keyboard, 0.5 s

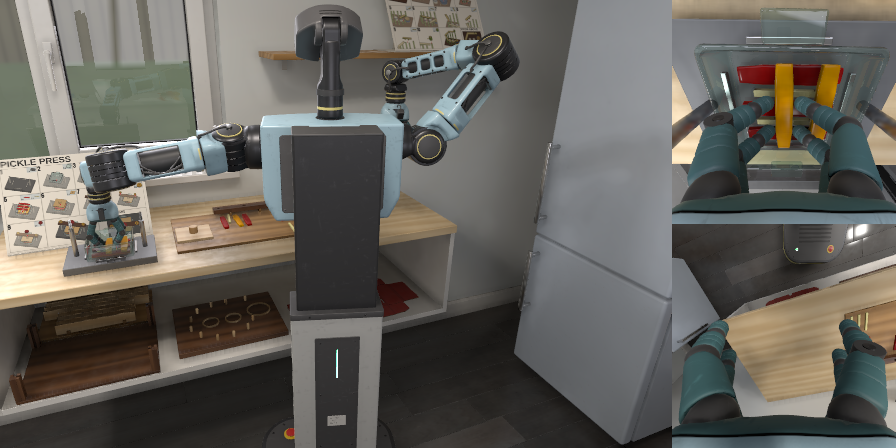R 178 339 1449, 0 100 0, -100 0 -9, 112, tips 19 -66 131, 19 66 131, -19 66 131, -19 -66 131. L -676 603 1297, 0 100 0, 93 0 38, 20, tips 19 18 131, 19 -18 131, -19 -18 131, -19 18 131. Base. Camera 656, 0 38 92, 100 -1 0

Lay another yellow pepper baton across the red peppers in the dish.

L> a7 r3 s3 k3 j7 z2 middle 0 -1 0 ring 0 1 0
